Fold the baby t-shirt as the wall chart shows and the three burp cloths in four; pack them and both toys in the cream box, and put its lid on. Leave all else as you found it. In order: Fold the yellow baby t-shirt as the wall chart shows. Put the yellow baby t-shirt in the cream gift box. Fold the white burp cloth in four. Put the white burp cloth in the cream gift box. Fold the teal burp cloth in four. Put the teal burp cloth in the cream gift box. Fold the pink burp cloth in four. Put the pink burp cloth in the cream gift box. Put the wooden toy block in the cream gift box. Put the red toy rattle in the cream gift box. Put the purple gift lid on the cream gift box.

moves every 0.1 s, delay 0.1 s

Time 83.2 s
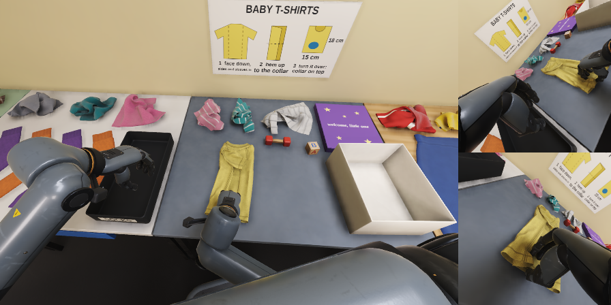C553 R495662312500600500519500598021t518531622i525566624m506570624r486568621e565622236 L439616318501600500454501411036t516480624i526428625m506427625r485427621e388599221 E486553

Rt500508498i499493499r500495500
R500502500t499498502i500498501m500498501r500496500
R500503500t499494503i500499501r500496500
Rt499494503i500500501r500496500
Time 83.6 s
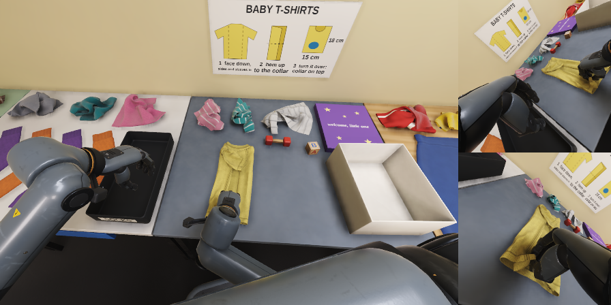C553 R495662312500600500519500598001t518543619i525558622m506563623r486563621e565622236 L439616318501600500454501411036t516480624i526428625m506427625r485427621e388599221 E486553

Rt499494503i500501501m500500501r500496500
Rt500495502i500502501r500498500
Rt500494502i500505502m500502501r500502500
Rt500492501i501508502m500504501r499506500
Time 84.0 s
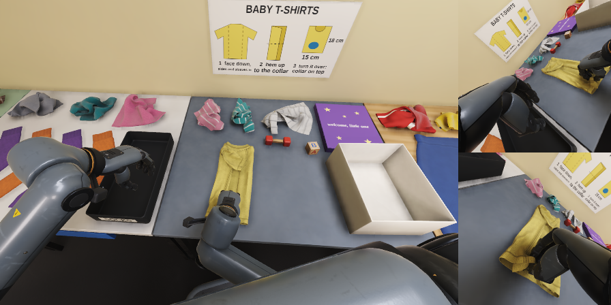C553 R495662312500600500519500598007t517537622i525558623m506562624r486559621e565622236 L439616318501600500454501411036t516480624i526428625m506427625r485427621e388599222 E486553

Rt499492501i501508502r499507499
Rt499493501i501509502m500504501
R501503500t500494501i501510502
Rt500498501i501507502m500500501r500499500
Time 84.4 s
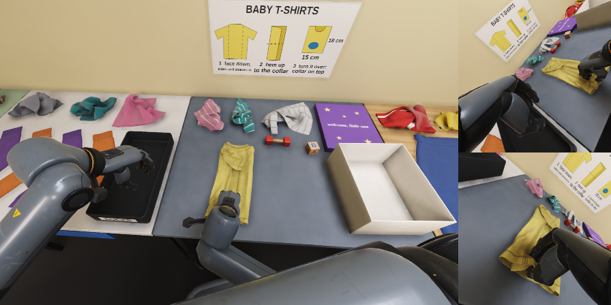C553 R495662312500600500519500598017t517529623i525560623m506565624r486566621e565622236 L439616318501600500454501411036t516480624i526428625m506427625r485427621e388599222 E486553

Rt500501500i500505501m500501500
Rt501508498i500499500m500499499r501494500
Rt501513497i500496499m500497499
Rt502520494i499491498m500495499
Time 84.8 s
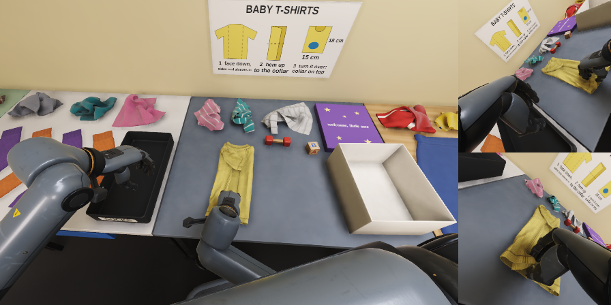C553 R495662312500600500518500598018t517530623i525562624m506565624r486564621e565622236 L439616318501600500454501411036t516480624i526428625m506427625r485427621e388599222 E486553

Rt503525489i499487495m500493497
Rt503522489i499487495m500493497r500498500
Rt503519491m500494498
Ri499487495
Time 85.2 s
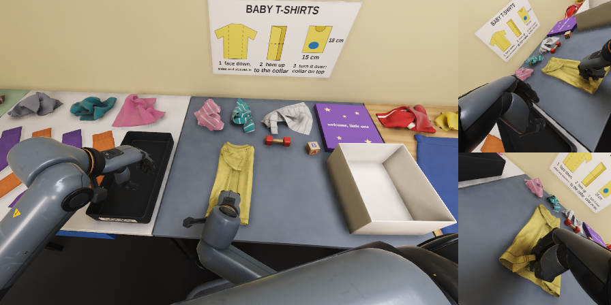C553 R495662312500600500519500598000t517545619i525558623m506559622r486560621e565622236 L439616318501600500454501411036t516480624i526428625m506427625r485427621e388599221 E486553

Rt504517492i499486495r500498500
Rt504518491i499485494m500494498r500497500
R500504500i499484494
Rm500494498
R500503499t504518491
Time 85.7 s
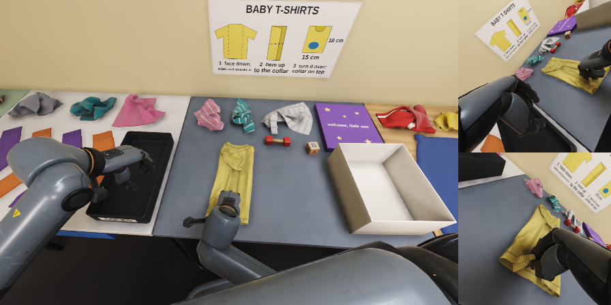C553 R495662312500600500519500598000t516547619i524558623m506558622r487556621e565622236 L439616318501600500454501411036t516480624i526428625m506427625r485427621e388599222 E486553

Rt504519491i499484494m500494498r500499500
Rm500493498
Ri499483493r500498500
Rt505519490m500492497
hold
Ri499485494r500499500
hold
Rt505518491m500491497
Ri499485493m500491496r500499500
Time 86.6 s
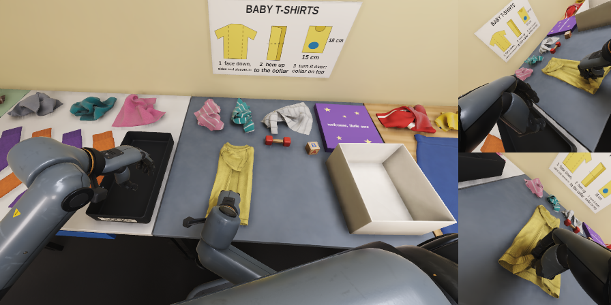C553 R495662312500600500519500598000t515549619i524555624m506558624r487553621e565622236 L439616318501600500454501411036t516480624i526428625m506427625r485427621e388599221 E486553

Rt505519490i499484493
Rm500490496r500498500
hold
R501502499
R500499499t505520490i499484493
R500494500
R500488501t505520489i499483492e502501505
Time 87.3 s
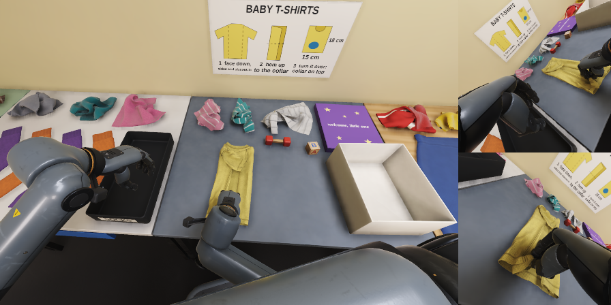C553 R495661311500600499519500598000t515549619i524554624m506557625r487551621e565622236 L439616318501600500454501411036t516480624i526428625m506427625r485427621e388599221 E486553

R500483502t505520489m500490495r500499500e503501509
R501480503e503501512
R501479504e502501512
R501479505e498502509
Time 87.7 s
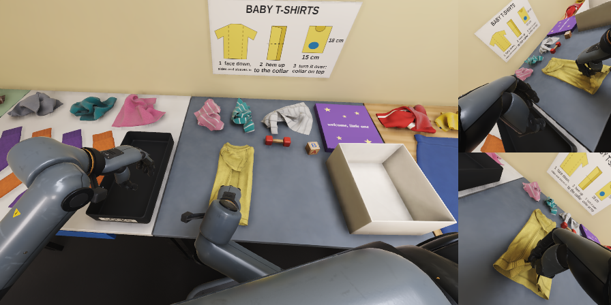C553 R496654313500600500518500598000t515549620i524554624m506557625r487551621e565623239 L439616318501600500454501411036t516480624i526428625m506427625r485427621e388599221 E486553

R500480506
R500483506
R501487505
R501490504
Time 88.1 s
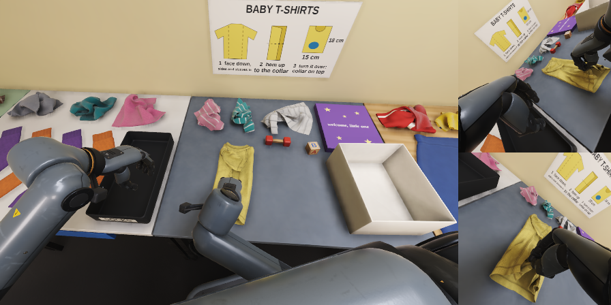C553 R496646315500600499518501598000t515549620i524554624m506557625r487550621e564623242 L439616318501600500454501411036t516480624i526428625m506427625r485427621e388599221 E486553

R501494503
hold
R500500500
hold
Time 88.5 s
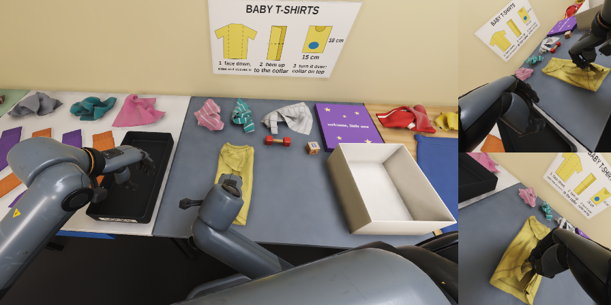C553 R496644316500600499518501598000t515549620i524554624m506557625r487550621e562624243 L439616318501600500454501411036t516480624i526428625m506427625r485427621e388599221 E486553

hold
hold
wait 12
R500502499
R499506498
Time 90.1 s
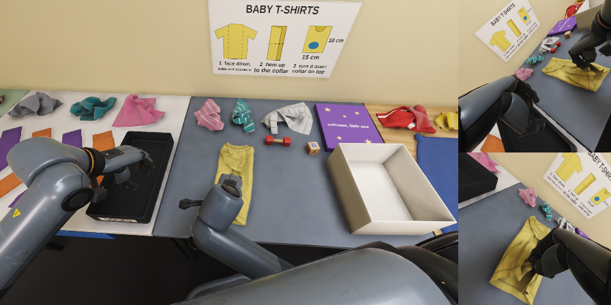C553 R496644316500600499518501598000t515549620i524554624m506557625r487550621e562624243 L439616318501600500454501411036t516480624i526428625m506427625r485427621e388599221 E486553

R499510496
R499512495
R499515494501500501500
R499517495
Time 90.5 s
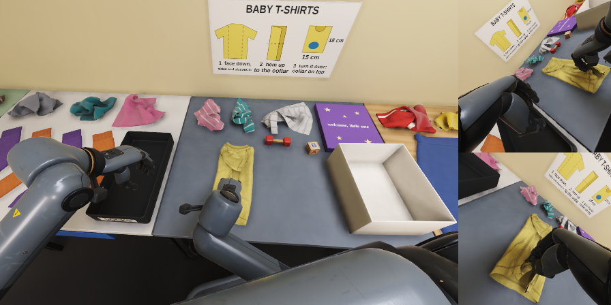C553 R496649314500600500518500598000t515549620i524554624m506557625r487550621e563623242 L439616318501600500454501411036t516480624i526428625m506427625r485427621e388599221 E486553

R500518495
R500518496
R500517497
R500515497
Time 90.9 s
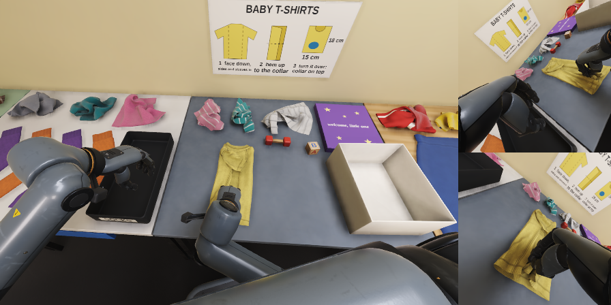C553 R495656312500600500518500598000t515549620i524554624m506557625r487550621e566623239 L439616318501600500454501411036t516480624i526428625m506427625r485427621e388599221 E486553

R500511498e504499502
R500507499
R500503500
hold
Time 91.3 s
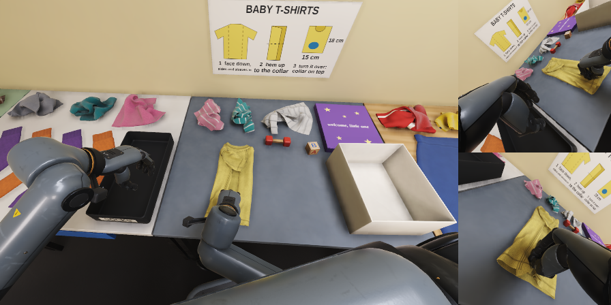C553 R495661312500600500518500598000t515549620i524554624m506557625r487550621e567622240 L439616318501600500454501411036t516480624i526428625m506427625r485427621e388599221 E486553

hold
R500500500
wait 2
Rt504509495i499492496m500496497r499506501
Rt502487502i501508500m500508499r498517501
Rt500474504i502518501m500512499r498521500
Rt500472504i502516501m500514500r499514500
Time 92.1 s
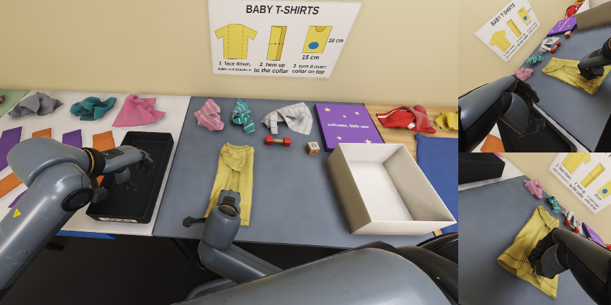C553 R495661312500600500518500598000t516548619i524555623m506559624r487557621e567622239 L439616318501600500454501411036t516480624i526428625m506427625r485427621e388599221 E486553

Rt500480502i501513501m500511501r499510500
hold
Rt501496500
hold
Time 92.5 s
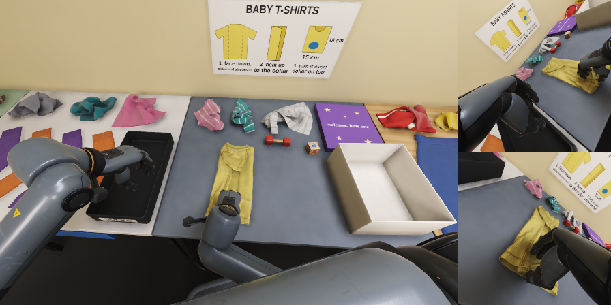C553 R495661312499600500518500598037t516520623i526574625m506574624r485574621e567622239 L439616318501600500454501411036t516480624i526428625m506427625r485427621e388599221 E486553

hold
hold
hold
R501495500501500499500t500498500i500502500m500502500r500501500
R503490501502500499500r500502500
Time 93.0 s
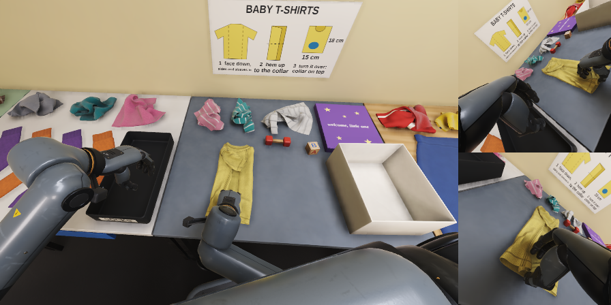C553 R495660312500600501518499598040t517518623i526575625m506575625r485575621e567622239 L439616318501600500454501411036t516480624i526428625m506427625r485427621e388599221 E486553

R504488501502500500500t500497500i500503500m500503500r500503500
R504489501502500500500
R504489501502500499500t500498500i500502500m500502500r500502500
R504490501502500499500
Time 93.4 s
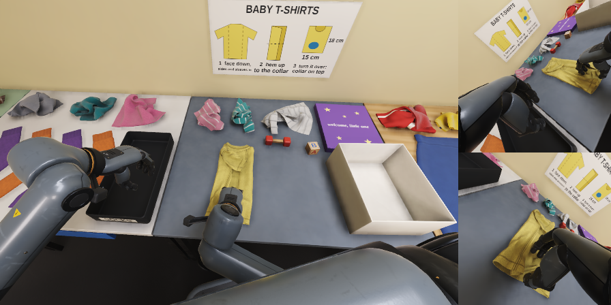C553 R497656312500600504518496598045t517516623i526578625m506578625r485578621e568622239 L439616318501600500454501411036t516480624i526428625m506427625r485427621e388599221 E486553

R502493501t500499500
hold
hold
hold
R501505502
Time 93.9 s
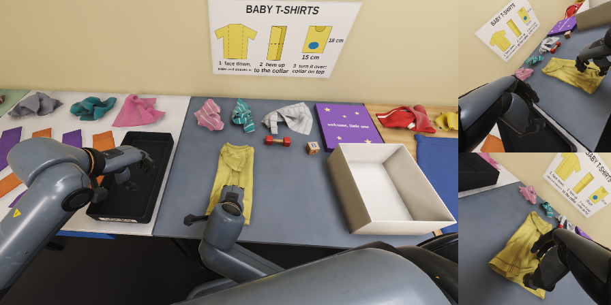C553 R498653312501600505518495598047t517515623i526578625m506579625r485579621e569622239 L439616318501600500454501411036t516480624i526428625m506427625r485427621e388599221 E486553

R503510503
R503512504
R503511504501500500500t500501500i500499500m500499500
R502511504
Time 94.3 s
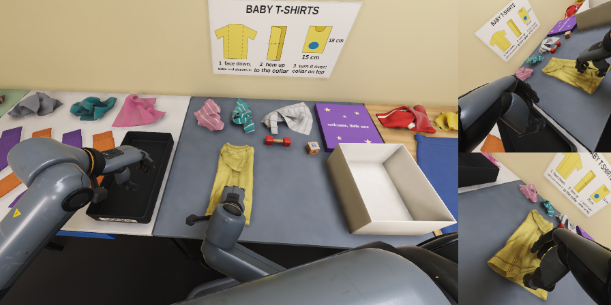C553 R498657314501600505518495598047t517515623i526578625m506579625r485579621e570622239 L439616318501600500454501411036t516480624i526428625m506427625r485427621e388599221 E486553

R502511503
R502507502
hold
hold
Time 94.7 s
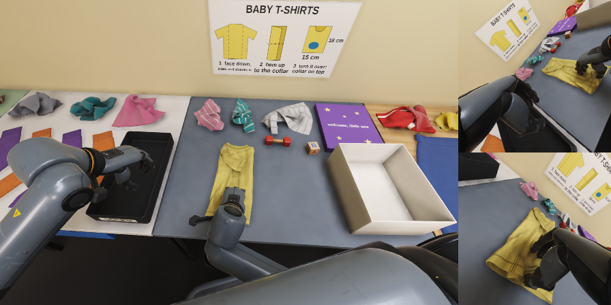C553 R499661315501600506518494598046t517516623i526578625m506578625r485579621e570622239 L439616318501600500454501411036t516480624i526428625m506427625r485427621e388599221 E486553

hold
R500501500
R500502500
R500504500
R500504500
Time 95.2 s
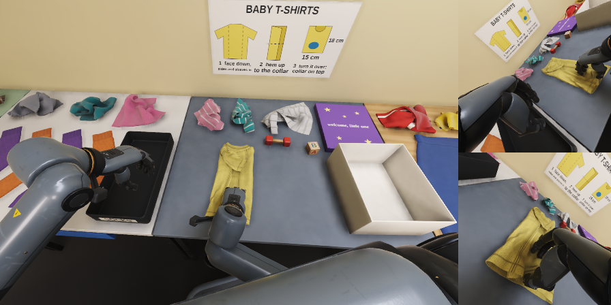C553 R499662315501600506518494598046t517516623i526578625m506578625r485579621e571622239 L439616318501600500454501411036t516480624i526428625m506427625r485427621e388599221 E486553

R500505500
Rt500499501
Rt501499501
hold
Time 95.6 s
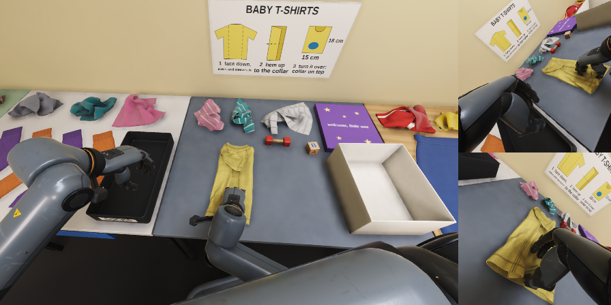C553 R499662315501600505518495598045t516516623i526578625m506578625r485579621e570622240 L439616318501600500454501411036t516480624i526428625m506427625r485427621e388599222 E486553

R501504500
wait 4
Rt501499500
hold
hold
R500504499499500499500t502500500
R500504500498500500500
R500504500498500500500
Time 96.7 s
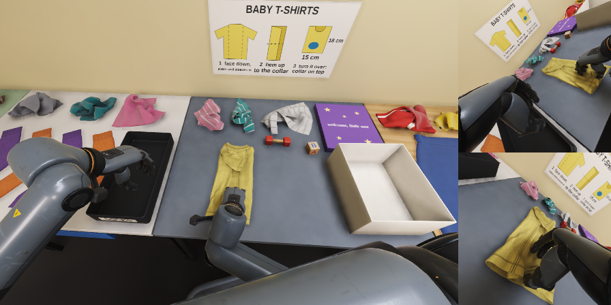C553 R499662315501600505518495598046t517516623i526578625m506578625r485579621e570622240 L439616318501600500454501411036t516480624i526428625m506427625r485427621e388599222 E486553

R500504500497500500500
hold
R500503500499500500500
Rt501499501r500499500
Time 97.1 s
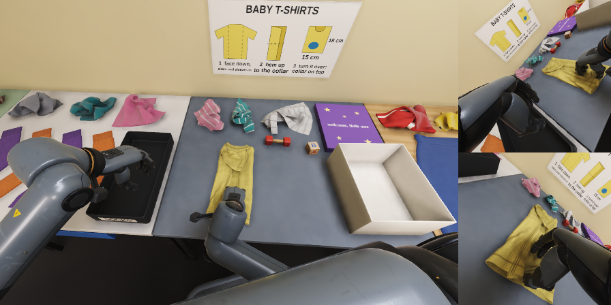C553 R499662315500600501518499598045t517516623i526578625m506578625r485579621e569622240 L439616318501600500454501411036t516480624i526428625m506427625r485427621e388599221 E486553

hold
R500504499
Ri500501500r500500499
hold
Rt500498500
R500505500500500500500
Ri500500499r500500501
hold
R500504499t501498500
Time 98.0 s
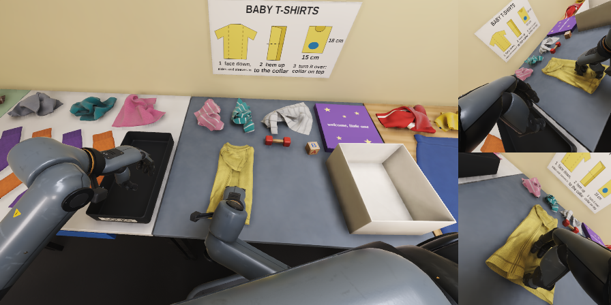C553 R499662316500600500518500598046t517516624i526578624m506578625r485578621e569622240 L439616318501600500454501411036t516480624i526428625m506427625r485427621e388599222 E486553

hold
Ri500500501m500501500
R500504499498500500500
Rt500501500m500499500r500496500
Rt500511498i500494499m500496499r500495500
R500505499t501523496i499489498m500493499
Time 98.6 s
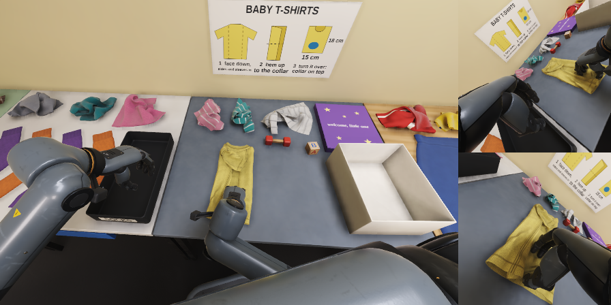C553 R499662316500600499518501598046t517515624i526578625m506578624r485577621e569622240 L439616318501600500454501411036t516480624i526428625m506427625r485427621e388599222 E486553

Rt502527493i499485497m500492498r500496500
Rt502523493i499485497m500491498r500495500
Rt501509498i499492499m500494500r501493500
R500504499t500498503i500498501r501493500
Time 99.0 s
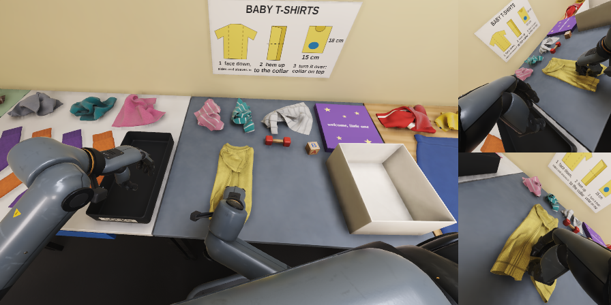C553 R499663315500600499518501598008t518542618i525564622m506569622r485572621e569622240 L439616318501600500454501411036t516480624i526428625m506427625r485427621e388599221 E486553

Rt499493504i500500501m500498501r501493500
Rt499493503i500501501m500498501r501494500
R500505498t499494502r500495500
Ri500502501r500498500
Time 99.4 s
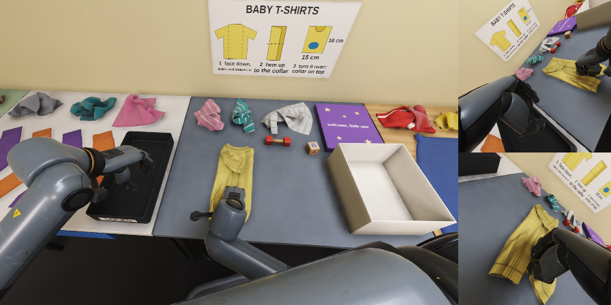C553 R499663316500600500518500598009t518538621i525562623m506565623r486564621e569622240 L439616318501600500454501411036t516480624i526428625m506427625r485427621e388599221 E486553

Rt500494502i500504502m500502501r500502500
Rt500491502i501506502m500504501r499506500
Rt500490501i501507501m500505501r499507500
R501505499t499491501i501508501m500505501r499506500
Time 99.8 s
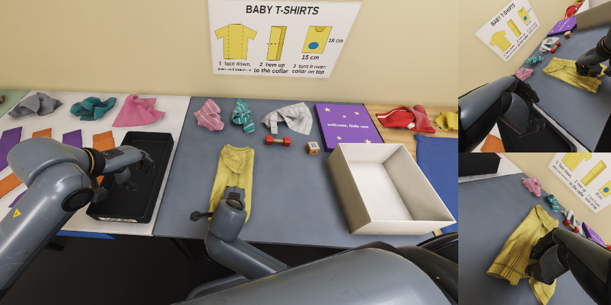C553 R499662316500600500518500598015t517532623i525562624m506565624r486564621e569622240 L439616318501600500454501411036t516480624i526428625m506427625r485427621e388599222 E486553

Rt499492501i501508501m500504501r500504500
Ri501507502m500504501r500503500
Rt500495500r500502501
R501505499t500501500i500503501m500501501r500496501
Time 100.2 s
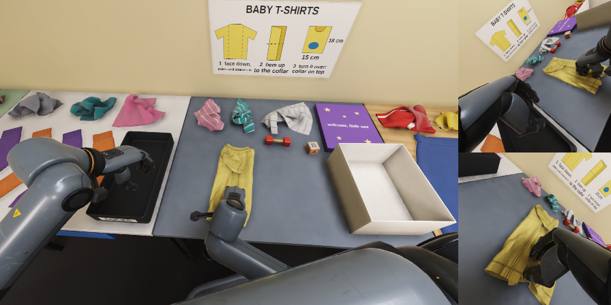C553 R499662316500600499518501598027t517525624i525568624m506568624r485570620e569622240 L439616318501600500454501411036t516480624i526428625m506427625r485427621e388599222 E486553

R501505500t501512498i500498500m500498500r501494500
Rt502523494i499491497m500494498
Rt503530489i499486495m500492497
R500504498t503524490i499486496m500492498r500498500
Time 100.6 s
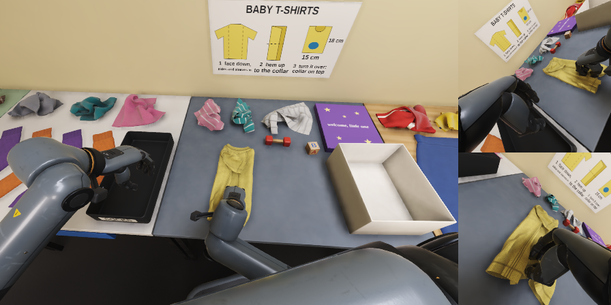C553 R499662316500600500518500598015t517535622i525565624m506566624r486565621e569622240 L439616318501600500454501411036t516480624i526428625m506427625r485427621e388599221 E486553

R500503498m500494499r500497500
Rt502511496r500497500
R500504499t502507498i499492498m500497500r500496500
R500505499t501502500i500495499m500499500r500496500
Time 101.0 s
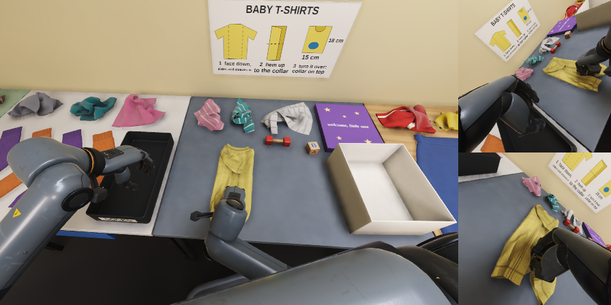C553 R499663316500600499518501598000t517546618i525561623m506560622r486562621e569622240 L439616318501600500454501411036t516480624i526428625m506427625r485427621e388599222 E486553

Rt501498502i500497500m500500501
Rt501497502r500498500
Rt501497502i500499501r500498500
R500505498t501505499i500495499m500498500
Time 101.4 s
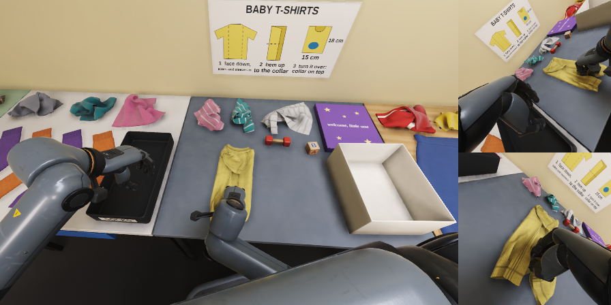C553 R499662316500600500518500598001t517542621i525559623m506560623r486559621e569622240 L439616318501600500454501411036t516480624i526428625m506427625r485427621e388599221 E486553

Rt502511496i499492498m500496499r500498500
Rt503520491i499487495m500494498r500498500
R500505498t503522489i499485494m500493497
Rt504523488r500498500
Ri499484494m500493497
R500504498
Rr500499500
R500505498t504523488m500492497
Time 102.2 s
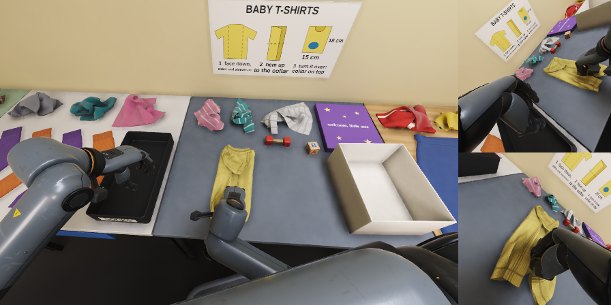C553 R499662316500600500518500598000t517544621i525559624m506557623r487555621e569622240 L439616318501600500454501411036t516480624i526428625m506427625r485427621e388599222 E486553

Rr500499500
Ri499483493
Rr500499500
hold
hold
hold
Rr500499500
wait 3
R500504498
R500502498
R500499498
R500494499
R500489500
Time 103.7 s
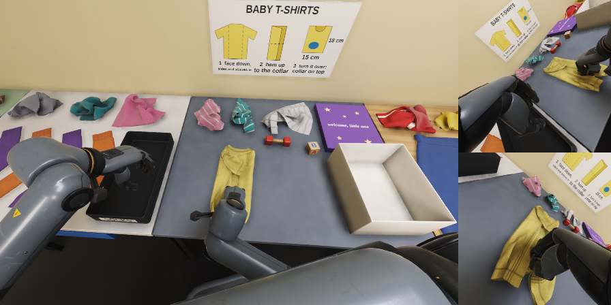C553 R499662315500600499518501598000t517544621i525558624m506557623r487554621e569622240 L439616318501600500454500411036t516480624i526428625m506427625r485427621e388599221 E486553

R500486500
R500484500
R500483502
R500484504
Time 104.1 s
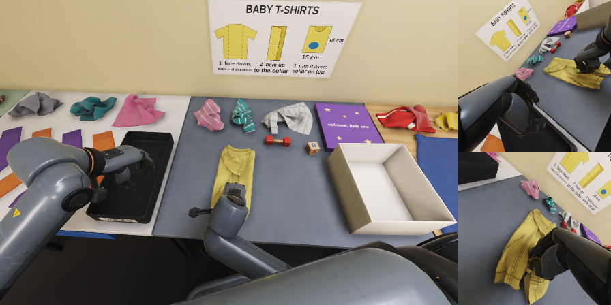C553 R499655316500600499518501598000t516544621i525558624m506557623r487554621e567622240 L439616318501600500454501411036t516480624i526428625m506427625r485427621e388599221 E486553

R500486504
R501487504
R501490504
R501493503
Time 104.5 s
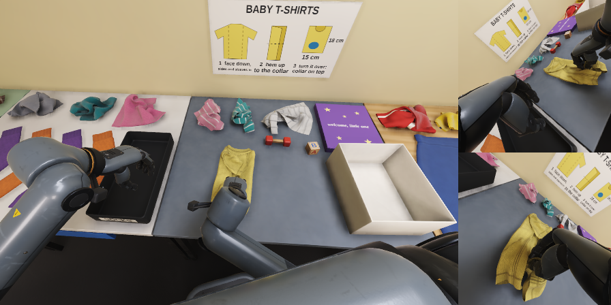C553 R500650317500600499518501598000t516544621i525558624m506557623r487554621e566623241 L439616318501600500454501411036t516480624i526428625m506427625r485427621e388599221 E486553

hold
R500499501
hold
hold
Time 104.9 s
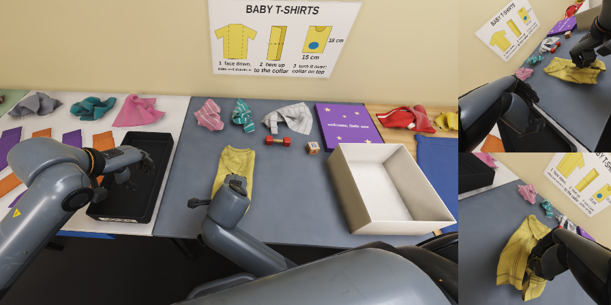C553 R500648318500600499518501598000t516544621i525558624m506557623r487554621e565623242 L439616318501600500454501411036t516480624i526428625m506427625r485427621e388599221 E486553

hold
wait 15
R500497501499500500500
R500493503
R500489505497499501500
